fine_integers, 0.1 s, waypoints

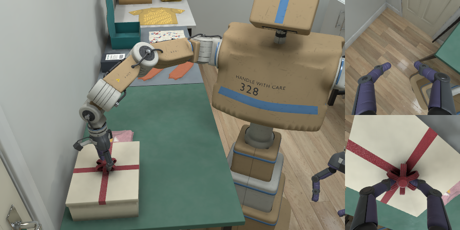R 496 -457 929, -1 1 -100, -53 -85 -1, 28, tips 0 -22 145, 0 22 146. L 445 239 1010, 48 -16 -86, -35 -94 -1, 52, tips 0 34 146, 0 -34 146. Base. Camera 1069 62 1694, -73 -33 -60, -40 91 -1
49644,-45667,92924,-30115,8604,132,2804,0,-2243,14457,0,2221,14584,44462,23884,101022,29124,-5255,7923,5190,0,3449,14599,0,-3401,14647,0,0,0

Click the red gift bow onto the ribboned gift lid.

49597,-45619,92693,-30131,8595,107,1405,0,-150,13622,0,-914,13239,44497,23855,101000,29058,-5300,7864,5218,0,3472,14608,0,-3433,14682,-1,-1,1
